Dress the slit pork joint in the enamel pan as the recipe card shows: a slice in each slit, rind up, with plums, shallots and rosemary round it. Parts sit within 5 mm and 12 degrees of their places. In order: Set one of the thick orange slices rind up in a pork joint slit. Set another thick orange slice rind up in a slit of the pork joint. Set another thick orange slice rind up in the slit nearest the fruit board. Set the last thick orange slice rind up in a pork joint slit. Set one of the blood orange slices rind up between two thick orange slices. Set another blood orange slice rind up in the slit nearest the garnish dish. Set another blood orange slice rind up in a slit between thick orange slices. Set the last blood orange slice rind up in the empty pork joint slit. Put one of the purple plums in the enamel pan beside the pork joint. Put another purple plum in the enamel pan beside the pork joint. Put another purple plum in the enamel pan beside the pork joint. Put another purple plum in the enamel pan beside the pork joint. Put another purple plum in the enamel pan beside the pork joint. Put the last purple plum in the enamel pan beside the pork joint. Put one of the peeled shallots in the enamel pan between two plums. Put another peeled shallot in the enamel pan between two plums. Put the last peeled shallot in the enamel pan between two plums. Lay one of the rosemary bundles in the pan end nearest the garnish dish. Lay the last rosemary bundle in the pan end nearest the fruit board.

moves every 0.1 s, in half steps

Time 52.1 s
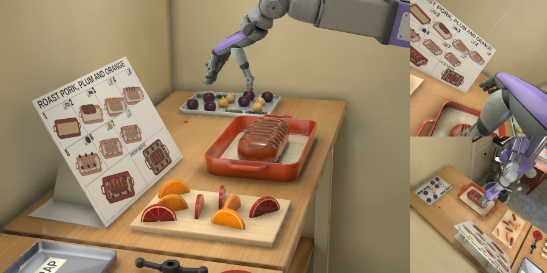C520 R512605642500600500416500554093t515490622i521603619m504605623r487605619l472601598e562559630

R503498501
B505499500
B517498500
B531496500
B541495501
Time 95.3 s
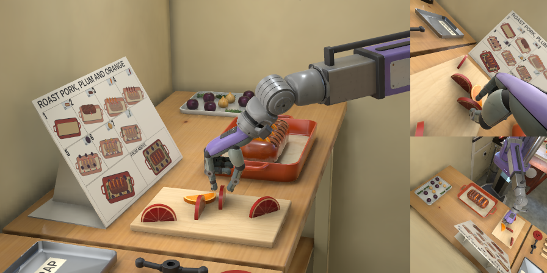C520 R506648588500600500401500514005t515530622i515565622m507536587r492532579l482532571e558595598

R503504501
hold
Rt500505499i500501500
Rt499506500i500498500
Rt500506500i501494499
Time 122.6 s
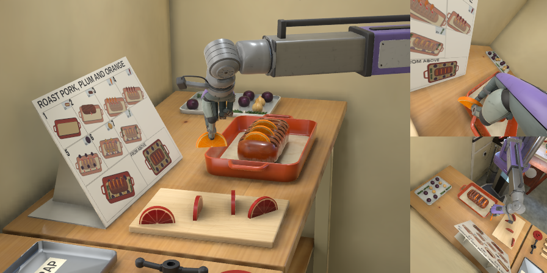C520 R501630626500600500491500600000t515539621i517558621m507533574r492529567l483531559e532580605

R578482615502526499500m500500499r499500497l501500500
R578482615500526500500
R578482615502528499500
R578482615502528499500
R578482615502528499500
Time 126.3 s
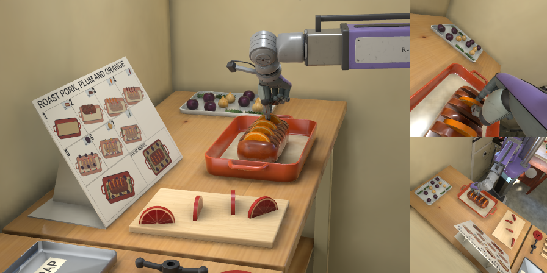C520 R540638683501600498534502594000t515539622i516558621m507533573r492529566l483531559e559587654

R503502501r500500499l499500500
R501500502t500499500i500501500r500501500l501500500
R501496502t500499500i500501500l501500500
R501492502t500495500i499504501m500500501l501500501
R504488503t500499500i500501500m500501504r500500503l500500502
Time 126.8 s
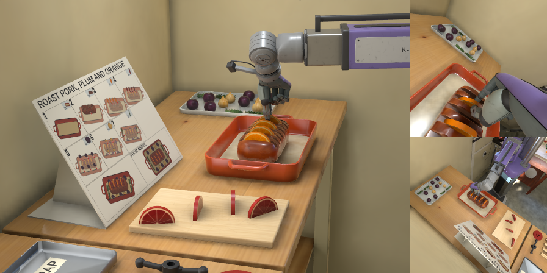C520 R540638683501600498534502594000t515536622i516561622m507533573r492529566l482530558e559586654

R504482503t500496500i500504500m500502508r500501507l501499505
R503476501t500495500i499505500m500502508r499501507l500501508
R501474502i499504501m500502505r499501507l500502506
R501478502m500501503l500501504
R503486501m500501503r500501503l500501504
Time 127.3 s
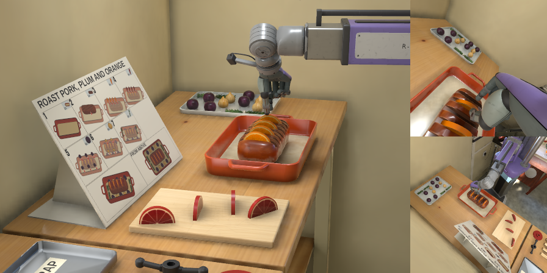C520 R540633683501600498534502594005t515530622i515566623m507535582r491530576l482531566e559582654

Rm499501505r500501502l500501504
hold
Rl500501502
hold
R501494497
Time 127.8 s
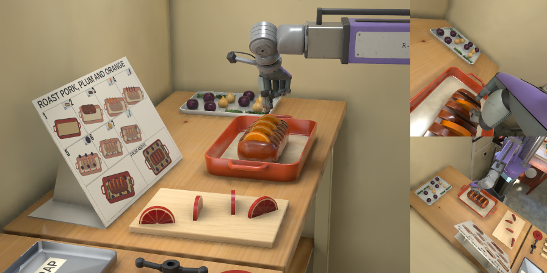C520 R540632683501600498534502594006t515530622i515566623m506536587r491532578l482532570e559582654

R497482490500498500500
R487476468500490500500
R474478439499478498500
R463486411500466496500i500499500
R455494395500452496500
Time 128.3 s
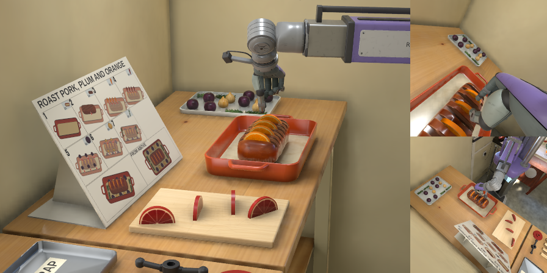C520 R535628672503600498521501598006t515530622i515566623m506536587r491532578l482532570e557579644

R453502391500444496500
R453508389499440494500
R452510387499440494500
R453512389500442496500
R452512387502442495500
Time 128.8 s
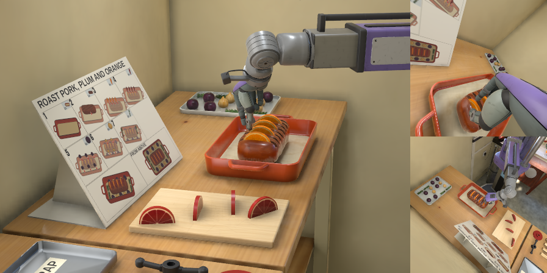C520 R522631641509600503467500594006t515530622i515565623m506536587r491532578l482532570e555580622

R453510389502442495500
R452510387502440495500
R452510387503440496500
R452510387503440496500
R453510389504440498500
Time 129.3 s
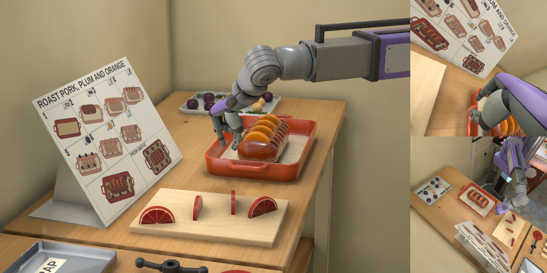C520 R509633613510599512425500566006t515530622i515565623m506536587r491532578l482532570e552583602

R453512387504440498500
R453512389504442498500
R454514391504444498500
R455516392504448500500
R460516406503460501500
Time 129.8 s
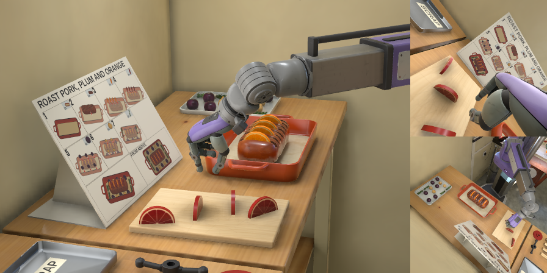C520 R497637585505598520403500524006t515530622i515565623m506536587r491532578l482532570e547586585

R469516426500476500500
R479518452498490501500
R487518473
R495512487
hold
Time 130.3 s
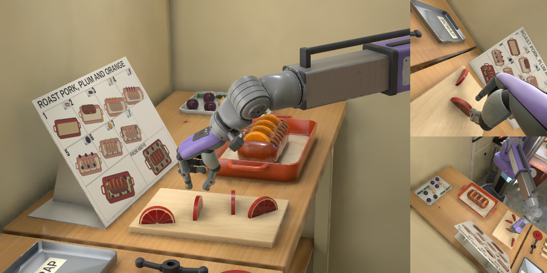C520 R493641576503598521402500517006t515530622i515565623m506536587r491532578l482532570e542590576

hold
hold
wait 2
R503506501
R502514499
R502524499
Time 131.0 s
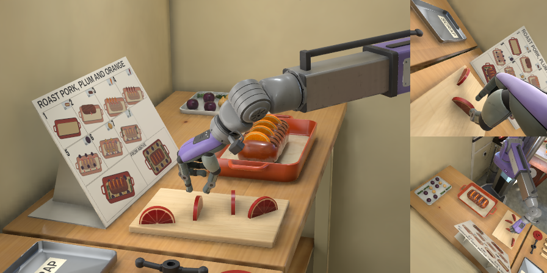C520 R493643575503598520402500517006t515530622i515565623m506536587r491532578l482532570e542591576

R502528499
R503528501
R501520502
R501510502500500500500
hold
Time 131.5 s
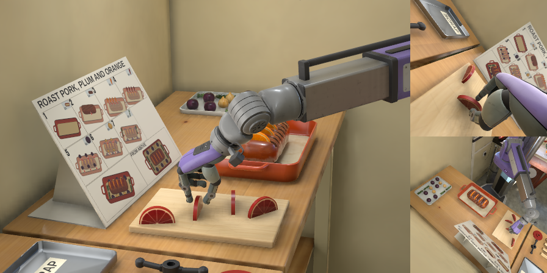C520 R493649575503598521402500517006t515530622i515565623m506536587r491532578l482532570e542596576

hold
Rt500503500i501497499
Rt500504500i501495499
Rt500504500i500499500
Rt500504500i500497500
Rt500504500i500497499
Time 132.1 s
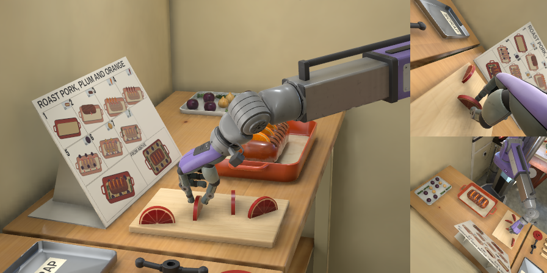C520 R493649575503598521402500517000t515534622i516562622m506536587r491532578l482532570e542596576

Ri500499500
Ri500498500
Rt500502499i500499500m500500499
Rt499500500i500501500m501500500
Rt499501501i500499500
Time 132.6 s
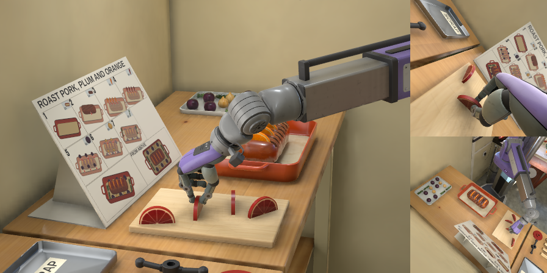C520 R493649575503598521402500517000t515537621i516559622m506536586r491532578l482532570e542596576

Rt500503499i501495499r500499499
Rt501507498i501491498m500498496r500499496l501499497
hold
Rt501505499i501496499m500498496r500499496l502499496
Rt500504499i500498500m500498496r500499496l501499496
